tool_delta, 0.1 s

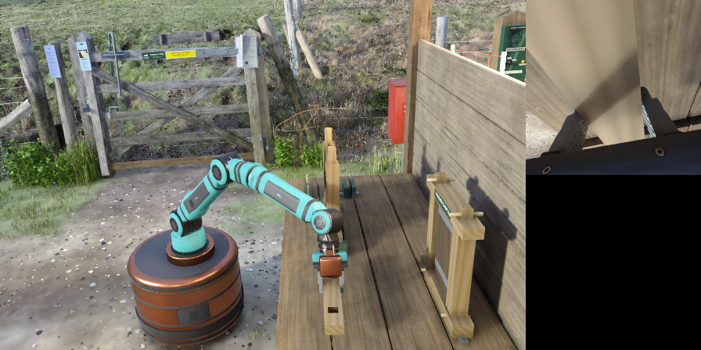R 152 932 1239, -2 91 -42, 100 -2 -9, 56. Base. Camera 1011, -3 38 93, 100 8 0

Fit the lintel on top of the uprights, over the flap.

R514523427497500507490
